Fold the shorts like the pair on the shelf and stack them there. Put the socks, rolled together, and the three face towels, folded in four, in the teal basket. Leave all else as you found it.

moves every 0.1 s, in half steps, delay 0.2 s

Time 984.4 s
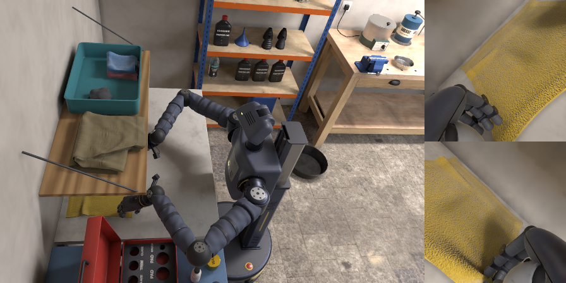C548 R440846509484598495406483472001t516539625i521555626m504554626r488548622l472549609e500800595 L451847446495600501599505490033t515477624i521430626m504429625r488429621l473426609e525794378

L487498498
L489498498500502502500
L490500500
L490500500500502500500
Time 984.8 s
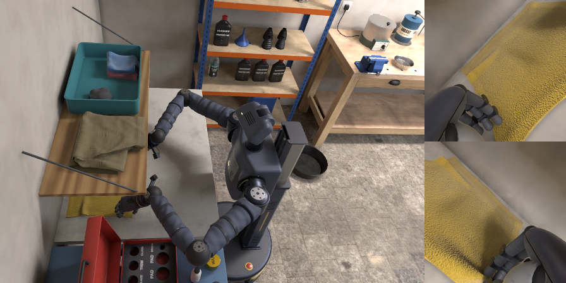C548 R440846509484598495406483472001t516539625i521555626m504554626r488548622l472549609e500800595 L448847446495600501599505489033t515477624i521430626m504429625r488429621l473426609e525794378

L490500500
L490502500500502498500
L494508499499502496500
L496512499499500494500
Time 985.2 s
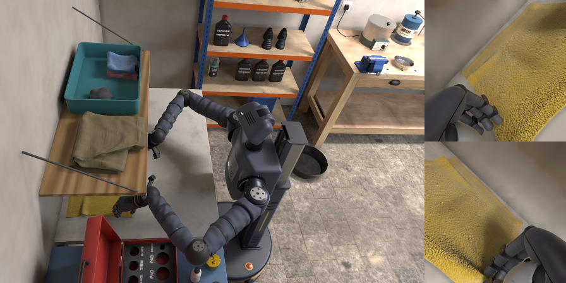C548 R440846509484598495406483472001t516539625i521555626m504554626r488548622l472549609e500800595 L446847446494600501599506488033t515477624i521430626m504429625r488429621l473426609e524795379

L498512500501500494500
L498510500499500494500
Re500500502 L498508500499500494500e493494507
L498506500
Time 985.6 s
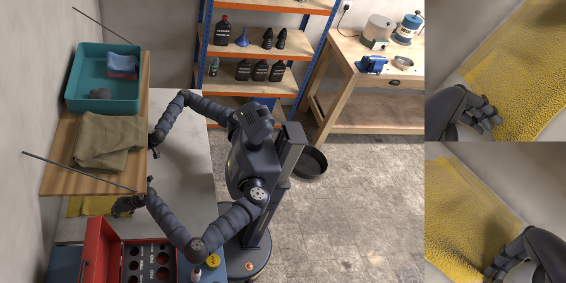C548 R440846509484598495406483472001t516539625i521555626m504554626r488548622l472549609e500800595 L445849446499600501599501487033t515477624i521430626m504429625r488429621l473426609e522795380

hold
hold
hold
hold
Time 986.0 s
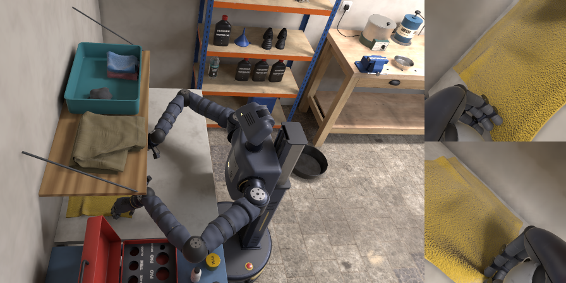C548 R440846509484598495406483472001t516539625i521555626m504554626r488548622l472549609e500800595 L445850446501600500599499487033t515477624i521430626m504429625r488429621l473426609e522794381

hold
L502502500
L502506500
L500508500
L500508500
L500510500i500499500
